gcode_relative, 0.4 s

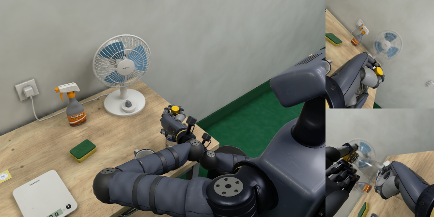R 563 15 971, 77 64 6, 64 -77 0, 9, tips 15 28 121, 20 57 122, 5 47 123, -12 53 120, -28 77 109. L 537 -22 1082, 59 -81 -9, -81 -59 0, 4, tips 16 -33 122, 16 -59 124, 7 -44 64, -10 -41 57, -22 -41 52. Camera -119 570 1849, 59 -47 -66, -62 -78 0

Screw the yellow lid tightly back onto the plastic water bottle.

T1 G91 G1 X0.0 Y0.0 Z0.0 A0.0 B0.0 C0.0 S0.5
T2 G91 G1 X1.3 Y-2.2 Z-0.5 A0.0 B0.0 C0.0 S0.0
T2 M100 (middle) 0.1 -1.0 -0.4
T2 M100 (ring) 0.1 -0.5 -0.9
T2 M100 (little) -0.4 -1.1 -1.0
